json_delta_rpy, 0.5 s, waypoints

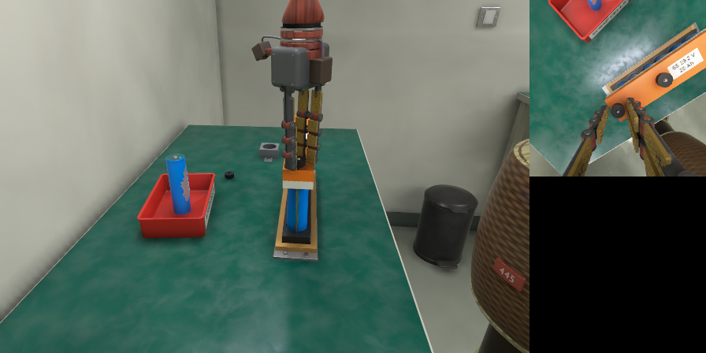R 545 -163 199, -1 0 -100, -79 -62 1, 34. Base. Camera 725 379 444, -19 -87 -45, -98 22 -1

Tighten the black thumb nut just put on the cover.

{"arm": {"position": {"x": -0.1, "y": -0.5, "z": 0.9}, "rotation": {"roll": 0.1, "pitch": 0.0, "yaw": 22.4}, "grip": 0.10}, "base": {"forward": -0.1, "left": -0.8, "turn_left": 0.0}}
